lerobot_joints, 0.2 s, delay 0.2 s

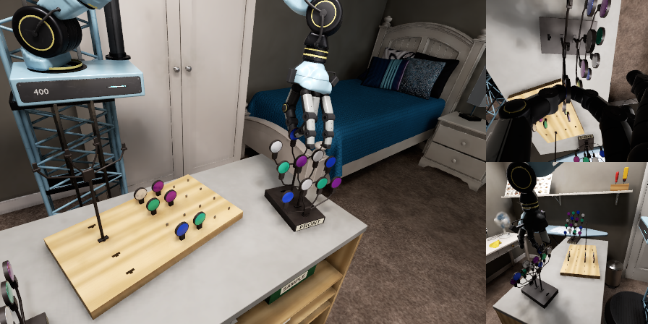R joints -60 46 -25 80 10 60 43, 633 510 275, 7 -15 -99, 99 -10 9, 0, tips 0 -11 174, 30 94 176, 0 11 177, -30 99 175. Torso joints 654. Base. Camera 1136 -11 573, -70 50 -51, 53 84 9
{"j1.pos": -60.4, "j2.pos": 45.9, "j3.pos": -25.3, "j4.pos": 80.1, "j5.pos": 10.0, "j6.pos": 60.1, "j7.pos": 42.9, "grip.pos": 0, "thumb_x.pos": 0.0, "thumb_y.pos": -11.3, "thumb_z.pos": 174.5, "index_x.pos": 30.3, "index_y.pos": 94.1, "index_z.pos": 175.9, "middle_x.pos": 0.0, "middle_y.pos": 10.6, "middle_z.pos": 177.3, "ring_x.pos": -30.3, "ring_y.pos": 98.9, "ring_z.pos": 175.0, "t1.pos": 653.9, "forward.pos": 0.0, "left.pos": 0.0, "turn_left.pos": 0.0}

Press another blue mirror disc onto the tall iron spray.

{"j1.pos": -60.5, "j2.pos": 46.2, "j3.pos": -25.2, "j4.pos": 78.8, "j5.pos": 9.9, "j6.pos": 61.4, "j7.pos": 43.3, "grip.pos": 0, "thumb_x.pos": 0.0, "thumb_y.pos": 13.1, "thumb_z.pos": 160.7, "index_x.pos": 30.3, "index_y.pos": 94.2, "index_z.pos": 175.8, "middle_x.pos": 0.0, "middle_y.pos": -30.5, "middle_z.pos": 151.5, "ring_x.pos": -30.3, "ring_y.pos": 98.6, "ring_z.pos": 175.2, "t1.pos": 653.2, "forward.pos": -0.1, "left.pos": 0.0, "turn_left.pos": 0.0}
